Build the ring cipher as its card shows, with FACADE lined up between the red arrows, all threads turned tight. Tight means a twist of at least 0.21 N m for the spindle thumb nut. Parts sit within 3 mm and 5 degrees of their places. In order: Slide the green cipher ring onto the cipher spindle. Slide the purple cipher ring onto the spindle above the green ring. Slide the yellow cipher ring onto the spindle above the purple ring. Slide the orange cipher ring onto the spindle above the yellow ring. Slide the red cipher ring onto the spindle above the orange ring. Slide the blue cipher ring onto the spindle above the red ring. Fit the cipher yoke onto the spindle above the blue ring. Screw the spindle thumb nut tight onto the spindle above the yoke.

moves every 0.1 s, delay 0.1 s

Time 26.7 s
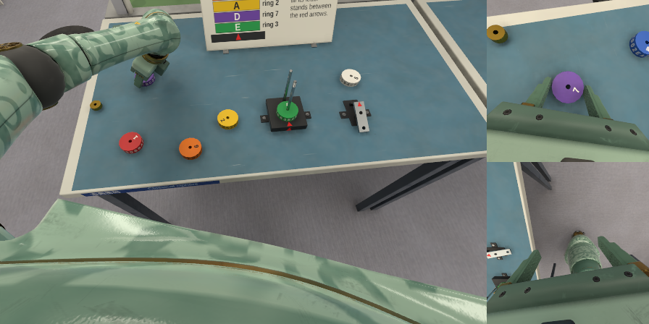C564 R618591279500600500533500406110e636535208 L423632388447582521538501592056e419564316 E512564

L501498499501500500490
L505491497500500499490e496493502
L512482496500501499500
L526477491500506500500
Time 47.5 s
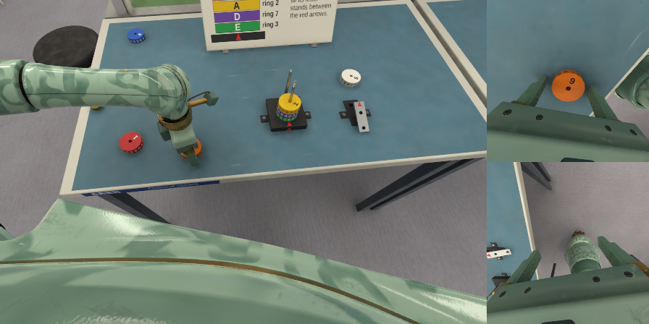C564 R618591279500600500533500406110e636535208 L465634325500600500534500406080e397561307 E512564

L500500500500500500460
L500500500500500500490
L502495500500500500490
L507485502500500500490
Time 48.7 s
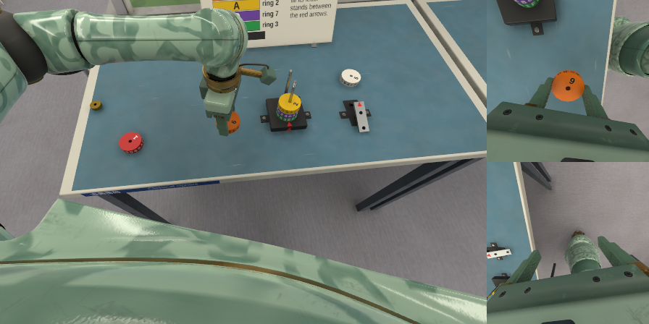C564 R618591279500600500533500406110e636535208 L493613333500600500471500404056e422554321 E512564

L545472513500540499500
L544472513501540499500
L543472513501539499500
L542474512501538499500
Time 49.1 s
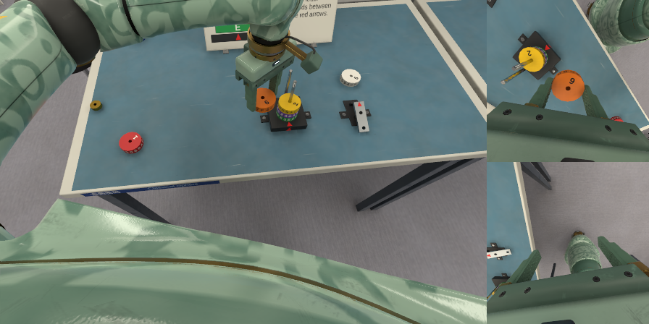C564 R618591279500600500533500406110e636535208 L513601339500600499420500439056e442549324 E512564

L536478511501533499500
L527485508501524499500
L516493505501515499500
L506502503501507500500
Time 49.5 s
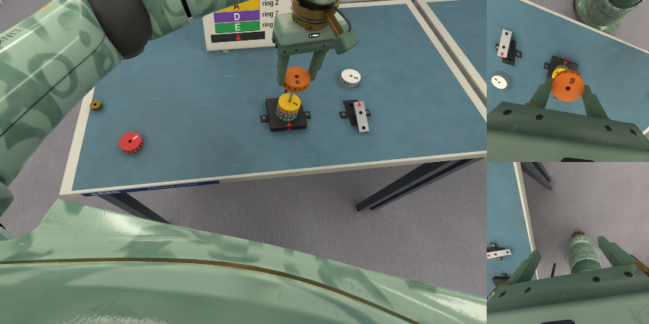C564 R618591279500600500533500406110e635535208 L529591343500600499401500484056e460545322 E512564

L501505501
hold
hold
hold
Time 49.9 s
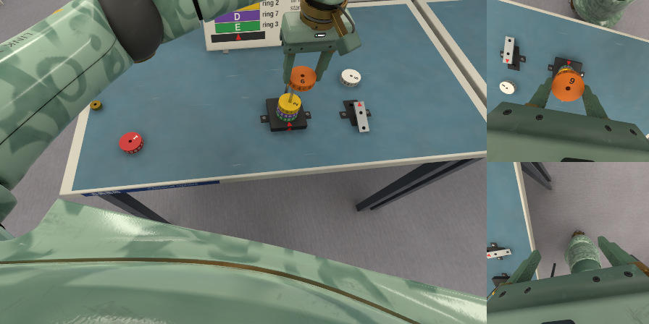C564 R618591279500600500533500406110e636535208 L531592344500600500400500491056e463546321 E512564

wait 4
L498505507
L498511515
L498512516
L499510513
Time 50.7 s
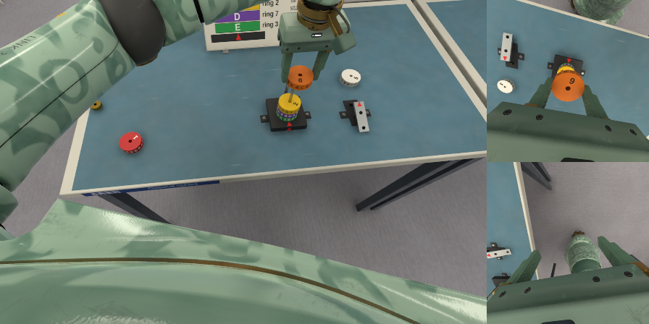C564 R618591279500600500533500406110e636535208 L530594347500600500400500490056e464548321 E512564

L499507507
L499505502
L500505500
L500505500
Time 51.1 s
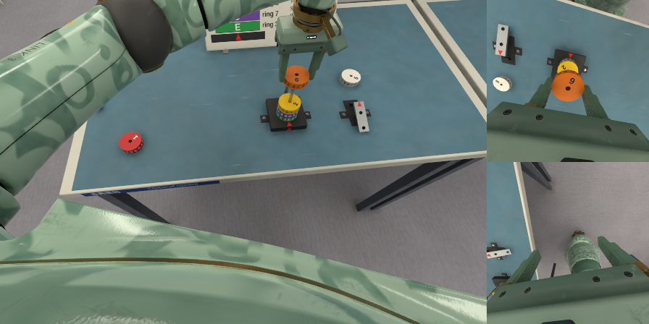C564 R618591279500600500533500406110e636535208 L530598351500600500400500490056e465549320 E512564

L500504500
L499503500
L499502499
hold
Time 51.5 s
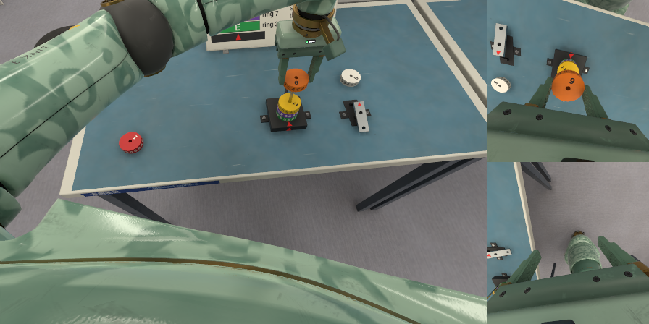C564 R618591279500600500533500406110e636535208 L530601351500600500400500490056e465551320 E512564

hold
hold
L500509500
L500519500
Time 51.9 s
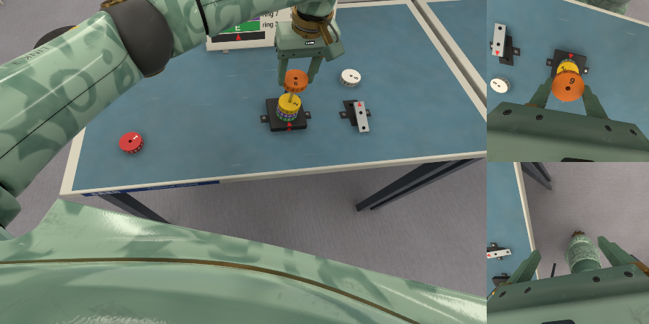C564 R618591279500600500533500406110e636535208 L530601351500600500400500490056e465551320 E512564

L500524499
L500525499
L500523500
L500517500
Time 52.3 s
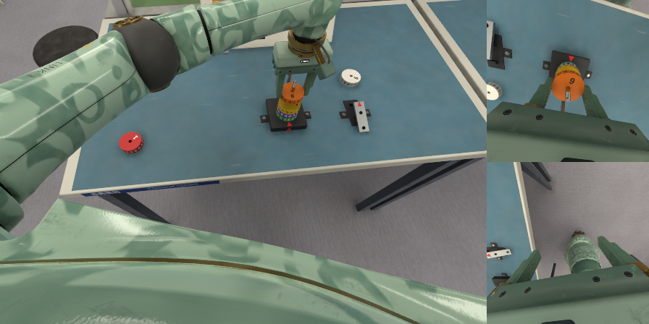C564 R618591279500600500533500406110e636535208 L530612351500600499400500490056e466556318 E512564

L500511499
L500506499
L500503500
hold
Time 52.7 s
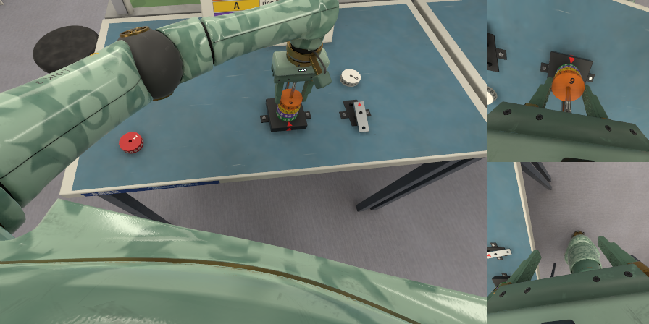C564 R618591279500600500533500406110e636535208 L530617351499600500400499491056e467559317 E512564

L499501500500500499500
hold
hold
L500502500500500500514
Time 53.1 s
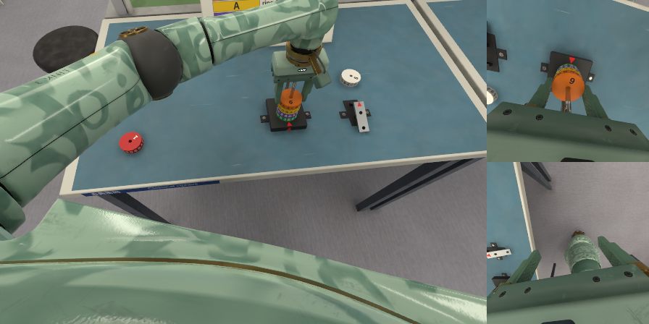C564 R618591279500600500533500406110e636535208 L530617351500600500400500491056e466559317 E512564

hold
hold
L499499500
L499496499
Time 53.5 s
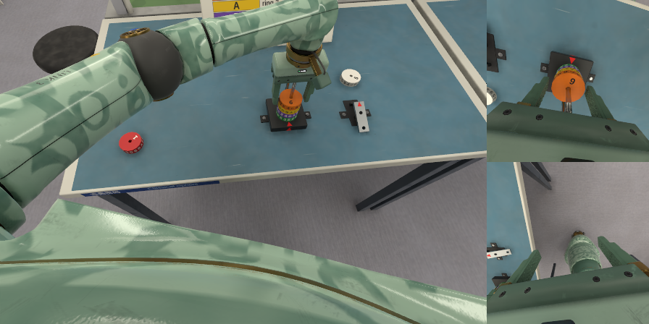C564 R618591279500600500533500406110e635535208 L530617351500600500400500491070e467559316 E512564

L500487500
L500475500
L500463499
L498455499500501500500
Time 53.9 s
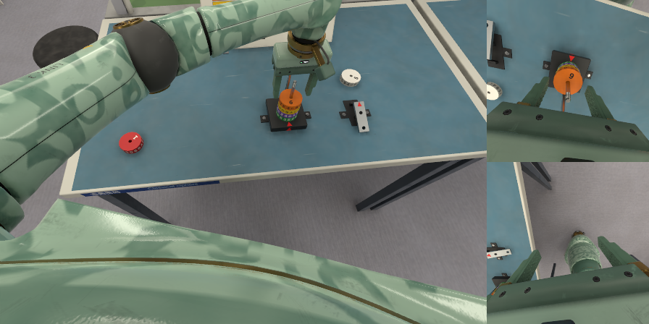C564 R618591279500600500533500406110e635535208 L530609351500600500400500491070e466557318 E512564

L490458498499503500500
L479466496498506500500
L464482492497511500500
L451498489495515500500
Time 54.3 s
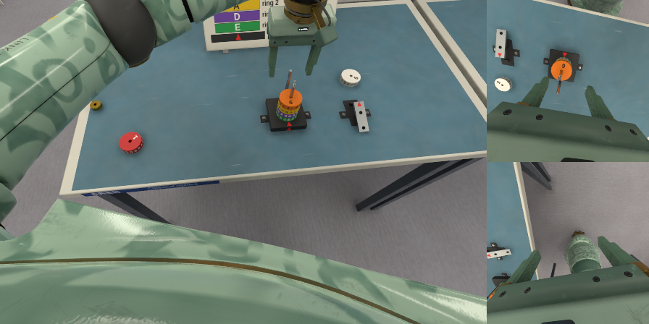C564 R618591279500600500533500406110e635535208 L525594350500600499400500495070e459549322 E512564

L445508488494516500500
L445511488494516501500
L445513488495517502500
L445514488495517502500
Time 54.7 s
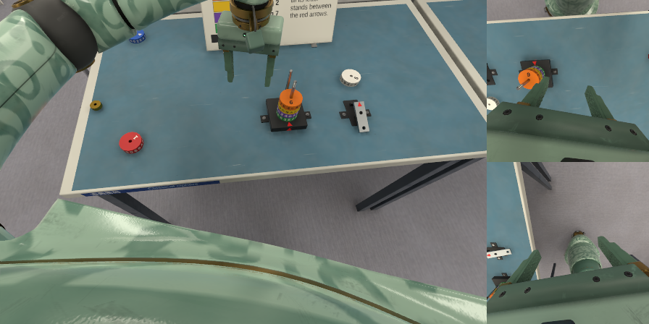C564 R618591279500600500533500406110e636535208 L500596345499600492402501522070e437552323 E512564

L445515488495516502500
L446516488495516502500e459512485
L445517488495517503500e461512483
L446517489495517503500e463510481
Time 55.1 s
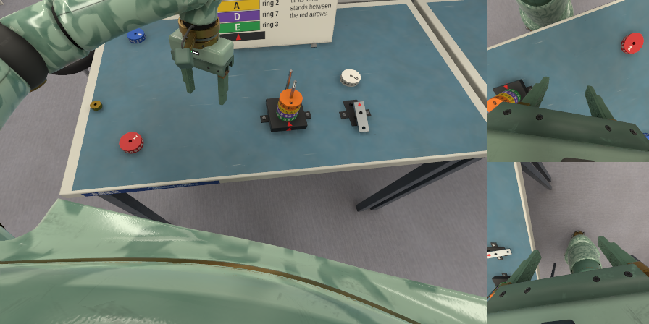C564 R618591279500600500533500406110e636535208 L476603340493599487411500546070e417557318 E512564

L446517489495516503500
L445517489495516503500
L446517489496517503500
L447517489497516504500
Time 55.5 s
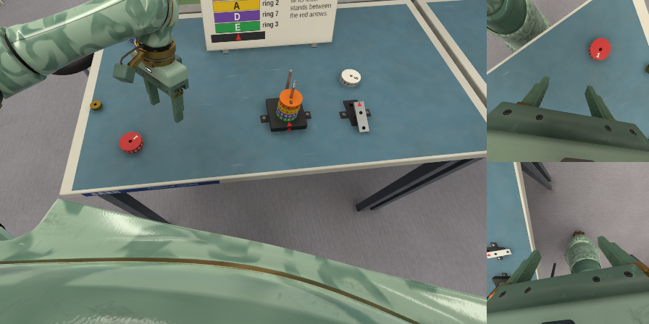C564 R618591279500600500533500406110e636535208 L452610336485597483425501566070e401561309 E512564

L450515490497515504500
L455513491497514503500
L466509494498510503500
L478505496499506502500
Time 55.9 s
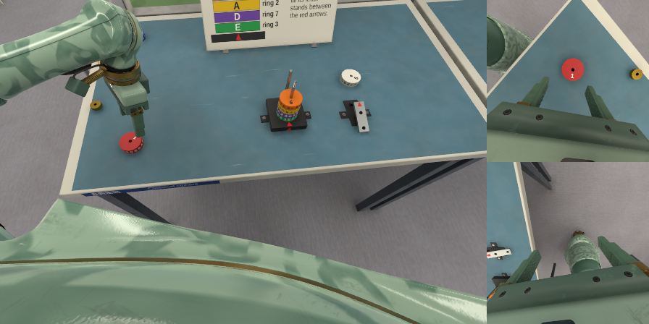C564 R618591279500600500533500406110e636535208 L431616332477596483442501581070e388562298 E512564

L490502498
hold
L500500500
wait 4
L499509499500500500510
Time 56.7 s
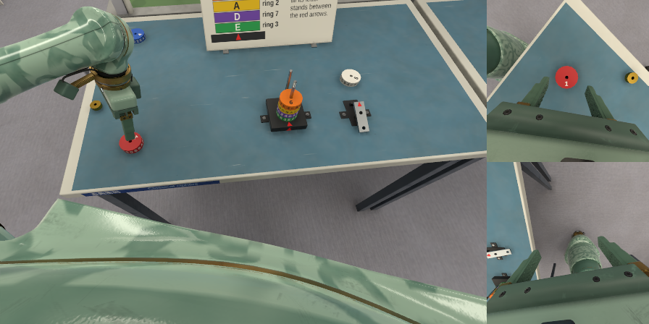C564 R618591279500600500533500406110e636535208 L427617331475595483445500583070e385562295 E512564

L497519497
L496524496e502516492
L497524497
L497520497
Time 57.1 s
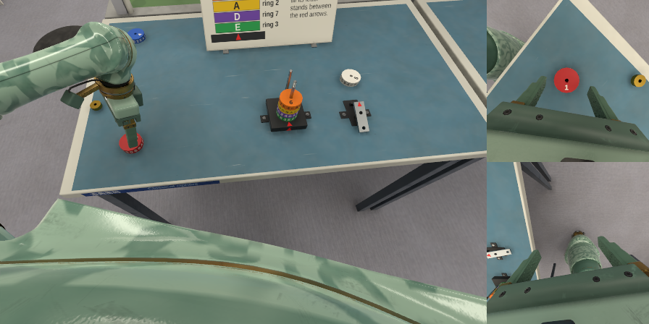C564 R618591279500600500533500406110e636535208 L426623331475595483445500583080e385566293 E512564

L497516498
L498512498
L499509498
L499505499
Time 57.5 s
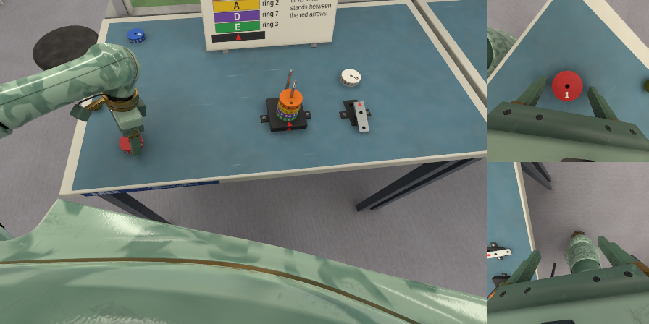C564 R618591279500600500533500406110e636535208 L425632330475595483445500583080e386570291 E512564

hold
hold
hold
L500499500500500500460
L500499500500500500460
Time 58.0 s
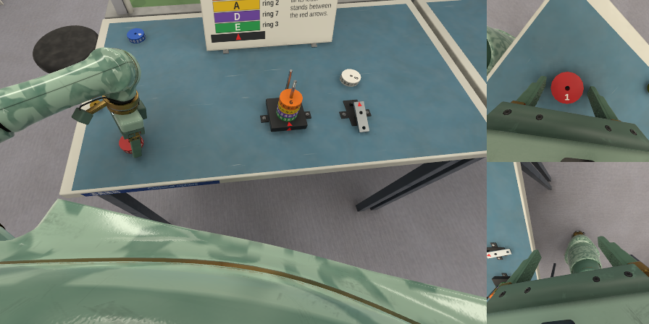C564 R618591279500600500533500406110e636535208 L425633329475595483445500583080e386570290 E512564

L500500500500500500460
L500500499500500500490
L502495499500500500490
L505486499500500500490
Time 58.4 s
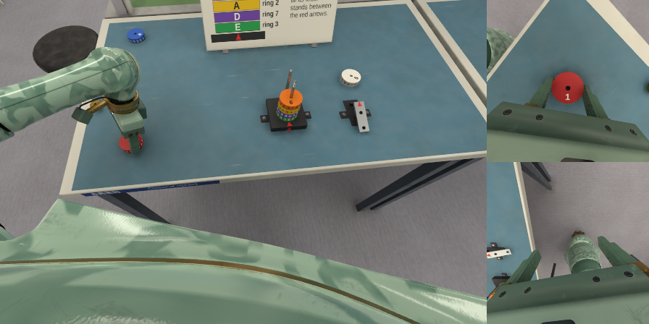C564 R618591279500600500533500406110e636535208 L425633329475595483445500583056e386570290 E512564

L515478498500502500500
L528473496500504501500
L537471495500507501500
L539470496499511500500
